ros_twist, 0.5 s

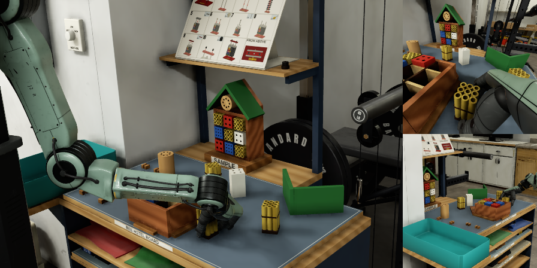R 378 -313 742, 14 48 -87, 96 -29 0, 48, tips 20 20 148, 31 88 150, 8 87 150, -13 52 67. Base. Camera -831 -941 1473, 84 44 -32, 45 -89 -6

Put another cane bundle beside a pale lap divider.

twist: {linear: {x: 0.000, y: 0.000, z: 0.002}, angular: {x: 0.00, y: 0.00, z: 0.00}}
gripper: {position: 0.065}
thumb: {thumb_x: 0.000, thumb_y: -0.001, thumb_z: 0.002}
index: {index_x: 0.000, index_y: 0.008, index_z: 0.000}
middle: {middle_x: -0.001, middle_y: 0.020, middle_z: 0.000}
ring: {ring_x: 0.000, ring_y: -0.004, ring_z: 0.017}
cmd_vel: {linear: {x: 0.000, y: 0.000}, angular: {z: 0.000}}
